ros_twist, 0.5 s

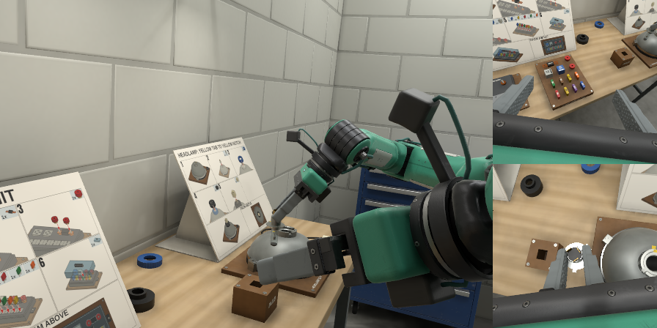R 506 -319 178, 60 3 -80, 4 -100 0, 21. L 452 191 289, 60 -62 -51, -74 -67 -6, 110. Base. Camera 487 578 446, 10 -98 -18, -99 -12 8

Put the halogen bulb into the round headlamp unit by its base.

right_twist: {linear: {x: -0.058, y: -0.210, z: 0.019}, angular: {x: 0.01, y: 0.01, z: 0.92}}
right_gripper: {position: 0.018}
left_twist: {linear: {x: 0.000, y: 0.000, z: 0.000}, angular: {x: 0.00, y: 0.00, z: 0.00}}
left_gripper: {position: 0.110}
cmd_vel: {linear: {x: 0.000, y: 0.000}, angular: {z: 0.000}}
